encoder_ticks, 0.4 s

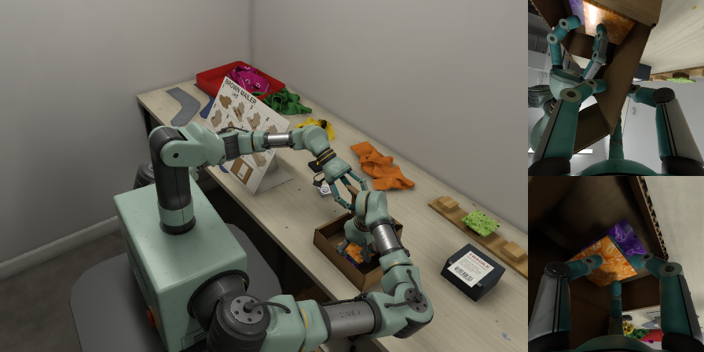R joints 74 18 -75 90 -141 102 97, 560 -5 48, 14 21 -97, -51 86 11, 46, tips 0 -31 146, 27 15 147, -27 15 147. L joints 69 38 -62 85 -90 67 71, 613 65 160, 18 -82 -54, 63 52 -58, 29, tips 0 18 145, 21 -12 149, -21 -12 145. Torso joints 331. Base. Camera -115 -545 984, 41 65 -63, 86 -51 3
2893,2251,1190,3069,447,3211,3151,46,0,-31,146,27,15,147,-27,15,147,2836,2475,1345,3017,1022,2805,2859,29,0,18,145,21,-12,149,-21,-12,145,331,0,0,2048

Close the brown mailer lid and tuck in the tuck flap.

2885,2251,1191,3062,451,3205,3148,50,0,-36,148,27,16,147,-27,15,147,2835,2475,1344,3016,1023,2807,2859,11,0,10,144,18,-10,148,-16,-12,147,330,0,0,2048
